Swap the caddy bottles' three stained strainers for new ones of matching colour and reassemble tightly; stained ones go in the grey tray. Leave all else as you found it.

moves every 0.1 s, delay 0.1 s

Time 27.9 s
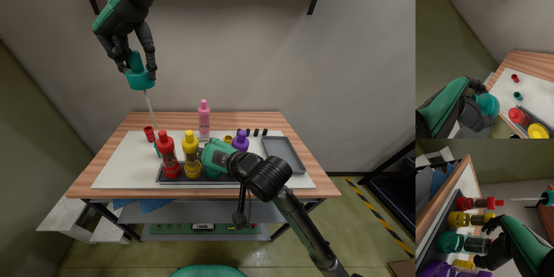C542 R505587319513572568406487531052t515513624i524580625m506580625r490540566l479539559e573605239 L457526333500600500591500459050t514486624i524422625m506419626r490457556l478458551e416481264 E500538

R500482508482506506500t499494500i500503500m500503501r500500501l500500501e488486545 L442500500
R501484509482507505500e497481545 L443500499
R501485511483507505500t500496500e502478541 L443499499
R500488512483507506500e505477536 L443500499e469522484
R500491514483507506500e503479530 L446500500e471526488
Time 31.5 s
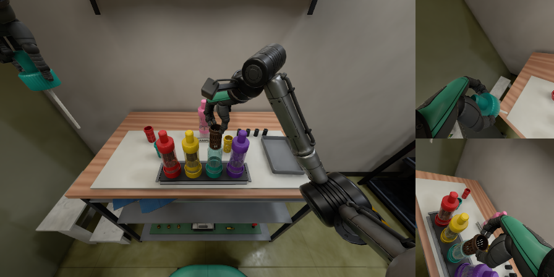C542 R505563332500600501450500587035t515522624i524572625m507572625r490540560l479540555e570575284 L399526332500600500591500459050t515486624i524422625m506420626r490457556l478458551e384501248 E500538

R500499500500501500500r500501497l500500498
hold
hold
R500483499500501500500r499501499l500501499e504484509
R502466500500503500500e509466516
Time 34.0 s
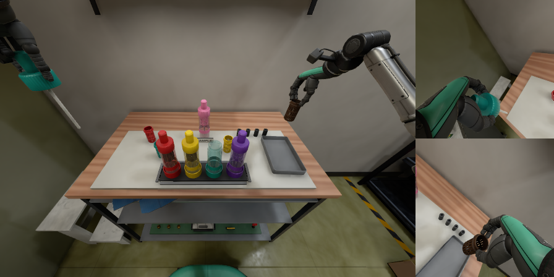C542 R588569371500600500493500600035t515522624i524572625m507572625r490542556l478542551e606556271 L399526333500600500591500459050t515486624i524422625m506420626r490457556l478458551e384501248 E500538

R501551501500505500500
R500545500500504500500
R500535500500504500500
R500526500
R500516500
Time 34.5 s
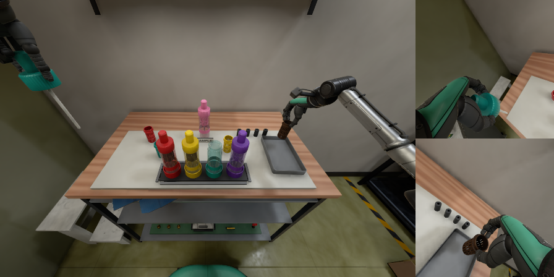C542 R589591371500600499501501600035t515522624i524572625m507572625r490542556l478542551e606563267 L399526333500600500591500459050t515486624i524422625m506420626r490457556l478458551e384501248 E500538

R500508500500501500500
R499503500
hold
hold
hold
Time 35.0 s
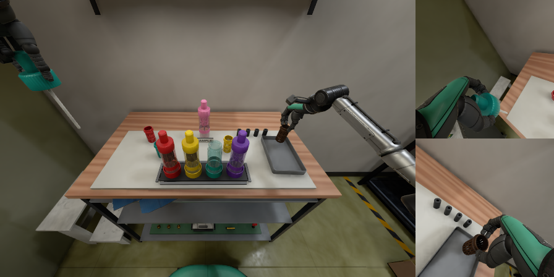C542 R588596371500600499502501600035t515522624i524572625m507572625r490542556l478542551e606565266 L399526333500600500591500459050t515486624i524422625m506420626r490457556l478458551e384501248 E500538

hold
R502510500502500498500
R503521500503500497500
R502523500
R501516500501500499500t501512498i499494499m499493498r500501500
R500509500t500504500i500498500m500498500
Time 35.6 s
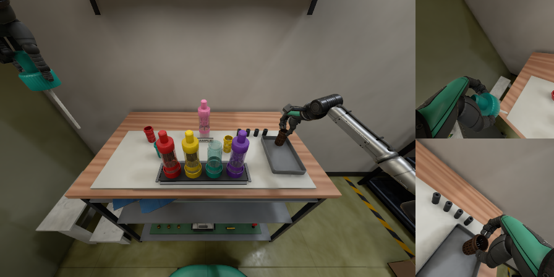C542 R589603372503600502502498600035t515522624i524572625m507572625r490542556l478542551e606567265 L399526333500600500591500459050t515486624i524422625m506420626r490457556l478458551e384501248 E500538

Rt500499500i500501500m500501500r500499500
Rt500499500r500499500
Rt500499500i500502500m500502500
Rt500498500i500503500m500503500
Rt500494500i500506500m500506500r500500501l500499501
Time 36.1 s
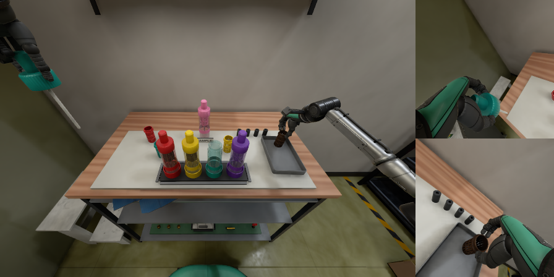C542 R589605372503600502502498600040t515519625i524575625m506574625r490542556l478542551e606568264 L399526333500600500591500459050t515486624i524422625m506420626r490457556l478458551e384501248 E500538

Rt500494500i500506500m500506500r500498503l500500503
Ri500504500r500499506l500499504
Rr500499504l501497504
R500497500r500500503l501498505
R498485499500499500500r500500502
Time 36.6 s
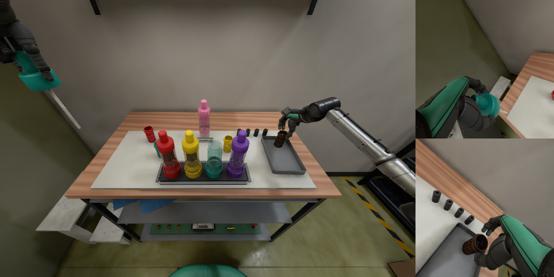C542 R589605372503600502502498600051t515514625i524580625m506580625r490540561l478540556e606568264 L399526333500600500591500459050t515486624i524422625m506420626r490457556l478458551e384501248 E500538

R493473499500497500500r500500502
R475476497500494500500r500500502l500500502
R456489494499491500500r500500502
R444497493499490500500r500500502
R442499494500490500500r500500502
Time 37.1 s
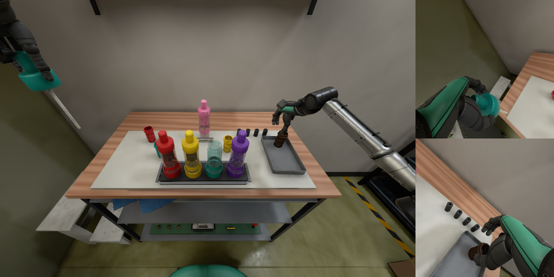C542 R576597370503600502492498600052t515514625i524580625m506580625r490540564l478539560e605567266 L399526333500600500591500459050t515486624i524422625m506420626r490457556l478458551e384501248 E500538

R442500494500490500500
R443500493499490501500e485504513
R443500493499490501500
R443500493500490500500
R443500493500490500500
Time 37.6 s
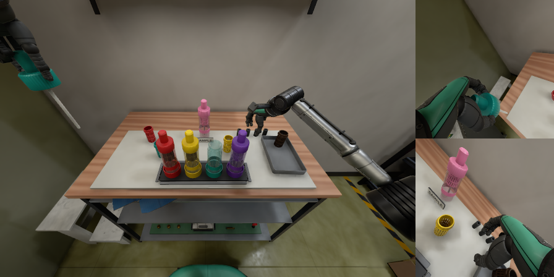C542 R546596367502600502475499597052t515514625i524580625m506580625r490540566l478539560e597569272 L399526332500600500591500459050t515486624i524422625m506420626r490457556l478458551e384501248 E500538

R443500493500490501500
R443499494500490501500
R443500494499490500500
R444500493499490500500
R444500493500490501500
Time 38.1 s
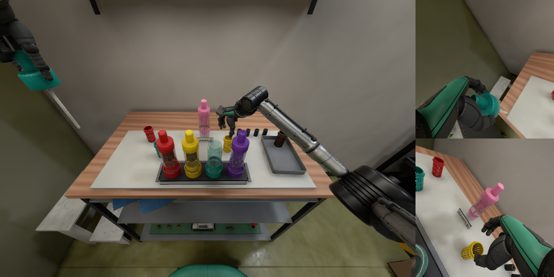C542 R516596363502600501457500591052t515514625i524580625m506580625r490540566l478539560e583572280 L399526332500600500591500459050t515486624i524422625m506420626r490457556l478458551e384501248 E500538

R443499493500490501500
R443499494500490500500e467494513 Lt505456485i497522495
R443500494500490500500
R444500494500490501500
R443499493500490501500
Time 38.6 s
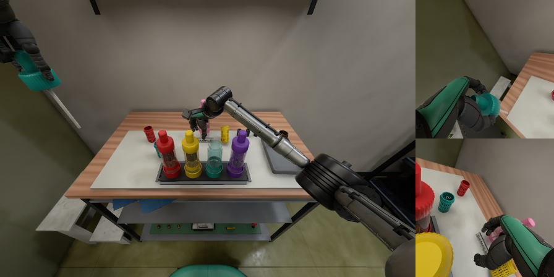C542 R486597360501600501442500581052t515514625i524580625m506580625r490540566l478539560e565570287 L399526332500600500591500459050t516486624i523422625m506420626r490457556l478458551e384501248 E500538

R443499493500490501500
R443499493501490501500
R444500493500490500500e462478505
R448501494500491500500e466469507
R456501495500492501500e470469505
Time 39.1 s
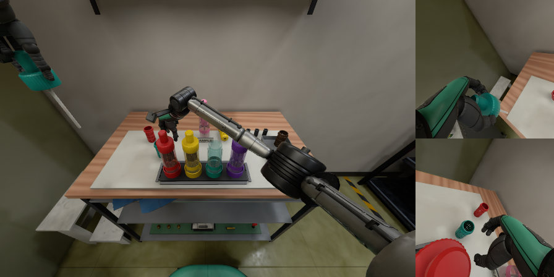C542 R457596356501600500428501569052t515514625i524580625m506580625r490540566l478539560e544564291 L399526332500600500591500459050t517486624i523422625m506420626r490457556l478458551e384501248 E500538

R470506497500494501500e479480501 Lt502455484m500524492
R484508499501496501500e488489500
R495507500e497496500
hold
hold
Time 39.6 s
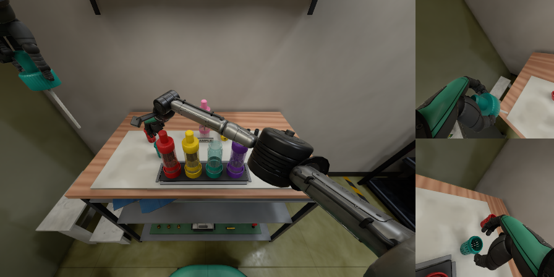C542 R445599355500600501422500563052t515514625i524580625m506580625r490540566l478539560e534554292 L399526333500600500591500459050t516486624i523422625m506420625r490457556l478458551e384501248 E500538

hold
R500509500 Lt502456485
R500517500t500502500i500498500m500498500e500500500
R501517500t500505499l501500499e500498502
R501510501500500500500t500502500m500498500l501500500e501497501
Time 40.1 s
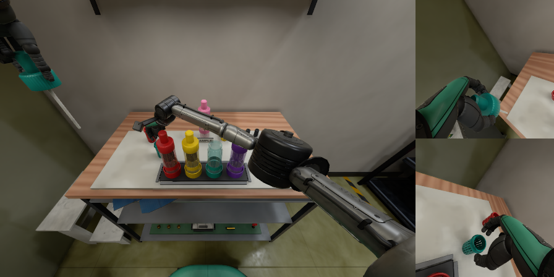C542 R445604355500600501422500563050t515514625i524579625m506579625r490540566l478539560e534554292 L399526333500600500591500459050t516486624i523422625m506420625r490457556l478458551e384501248 E500538

Rt500505500i500495500m500495500e500499501
R500501500m500495500
Rt500504500i500495500m500495500
Rt500504500i500495500m500495500 Lt501455485i499521496
Rt500504500i500495500m500495500
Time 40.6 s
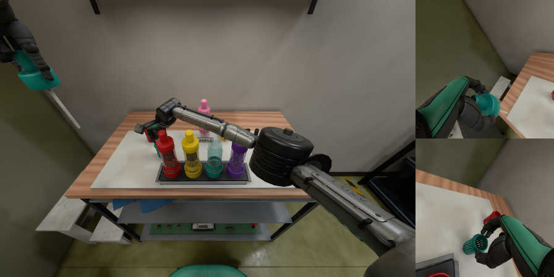C542 R445606355500600501422500563038t515520624i524573625m506573626r490540566l479539560e534553292 L399526332500600500591500459050t515486624i523422625m506420625r490457556l478458551e384501248 E500538

Rt500499500i500501500m500494500
Rt500506499i500498500m500498499r500500499
Rt501513497i499495499m500496498r500500497l500500498
R500497500t501514497
R500482499t501510498i499496499r500500497l501500497e503484504
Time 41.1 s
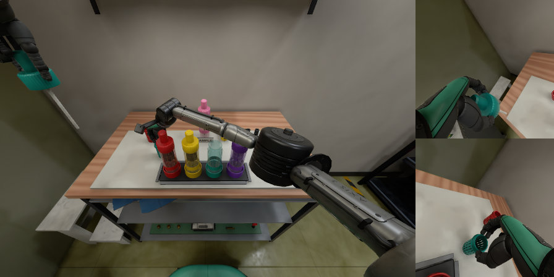C542 R445606355500600501422500563035t515521624i524572625m506571625r490540564l479539559e534553292 L399526332500600500591500459050t513486624i524422625m507419625r490457556l478458551e384501248 E500538

R500464499t500511498i499494499m500495498r500500497e506470507 Lt505456485
R501451499m500494498r500500497l501500497e505464508
R500447499499500500500r500500497e502468504
R500444500r500500497l500500498e501466501
R500443499m500495499l500500498e499466499
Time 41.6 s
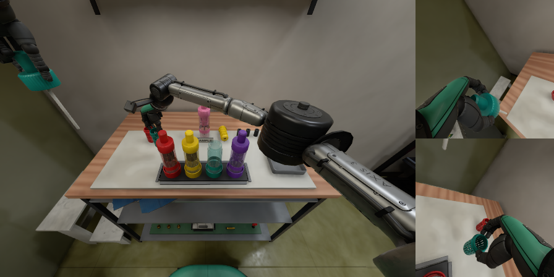C542 R445585355500600500422500563035t515522624i523572625m506571625r490540560l480539555e536540295 L399526332500600500591500459050t513486624i524422625m507420625r490457556l478458551e384501248 E500538

R504443498r500501497l500500498e500466499
R509444496e507467498
R518449493e518472500 Lt506456485i497521495
R527454489r499501499l500501499e529480502
R537462486499499500500m500494498
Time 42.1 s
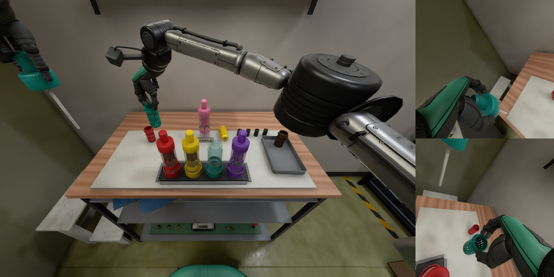C542 R451557353500600501422500563035t515522624i523572625m506571625r491541557l479539552e539523294 L399526332500600500591500459050t514486624i523422625m507420625r490457556l478458551e384501248 E500538

R544472483t501513498i500493499m500493498r499501499
R549482480t501515497i499492498r500502499l500501499
R552489479t502516496m500492497
R553496479t502518496i499490498m499491497l500501499e557502491
R553500479e554503487
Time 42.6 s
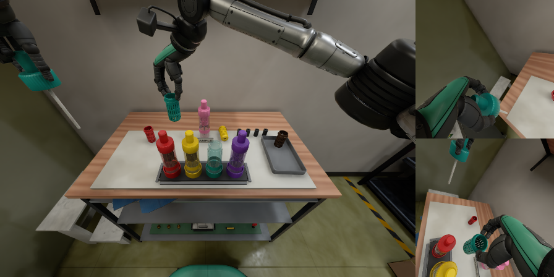C542 R474545344499600500422499563034t515522624i524572625m506570625r490543556l478541551e565520294 L399526332500600500591500459050t515486624i523422625m507420625r490457556l478458551e384501248 E500538

R553502480499499499500e551507484
R552505480e549510481
R547516482e545512479
R540527485
R526532490
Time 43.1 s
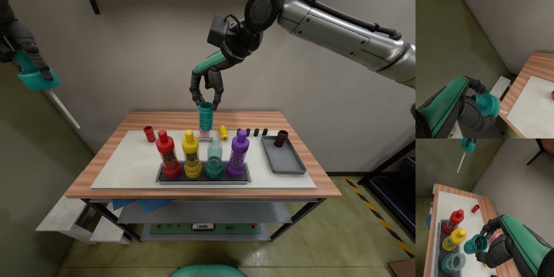C542 R500549334500600500422500562033t515522624i524571625m506569625r490543556l478542551e591523285 L399526332500600500591500459050t515486624i523422625m507420625r490457556l478458551e384501248 E500538

R514532495t501512497i499494499m500494499
R504525498t500505499i500497500m500496500
R501516499t498492504i501501502m501501503r500497510l501497509
Rt498492504i501501502m501500503
R500501500t499495503i501499501m501499502
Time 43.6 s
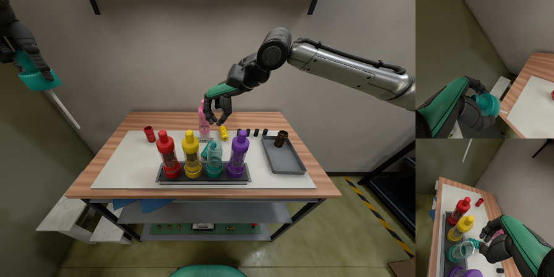C542 R506562332500600499421500562013t515534623i524563625m506561625r490540563l479539557e600530281 L399526332500600500591500459050t515486624i523422625m507420625r490457556l478458551e384501248 E500538

Rt500502501i500496500m500496500
Rt500504500i500495500m500495500
Rt500505500i500495500m500495500
Rt500504500i500495500m500495500
Rt500504500i500495500m500495500
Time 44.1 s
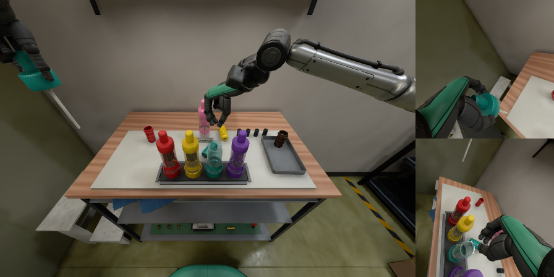C542 R505562332500600500421500562002t515538624i524556625m506555625r490540566l479539560e599530281 L399526332500600500591500459050t515486624i523422625m507420625r490457556l478458551e384501248 E500538

Rt499500500i500498500m500501500
R500504510498500502500t500492500i500508500m500510500
R499511525496500504500t500486500i500515500m500516500
R498517540493500505500t500482500i500517500m500518500
R497520548492500506500t500481500i500519500m500518500
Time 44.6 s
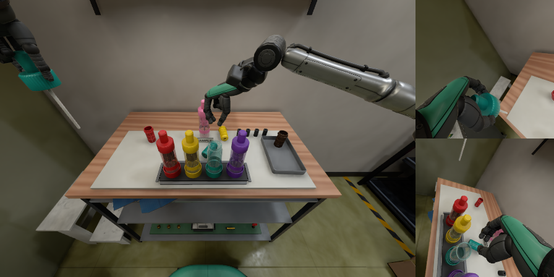C542 R505565339497600495421500562019t515530624i524564626m506564625r490540566l479539560e598532283 L399526333500600500591500459050t515486624i523422625m507420625r490457556l478458551e384501249 E500538

R497524550491501508500t500482500i500518500m500517500
R498529548491501508500
R499538538493501507500e474518512
R499546525495501506500
R500551514496501504500
